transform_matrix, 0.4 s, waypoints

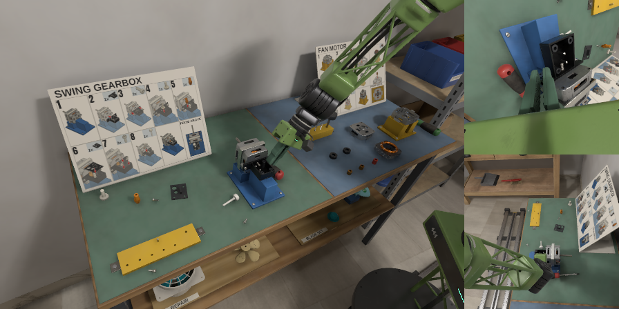R 737 -108 80, 43 34 -83, 65 51 55, 8. Base. Camera 795 536 680, 7 -74 -67, -98 -16 8
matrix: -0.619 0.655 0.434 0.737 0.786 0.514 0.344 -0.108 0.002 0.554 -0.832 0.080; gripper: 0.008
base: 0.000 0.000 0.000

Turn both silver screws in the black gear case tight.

matrix: -0.619 0.659 0.428 0.738 0.785 0.521 0.335 -0.108 -0.002 0.543 -0.840 0.080; gripper: 0.023
base: 0.000 0.000 -0.001
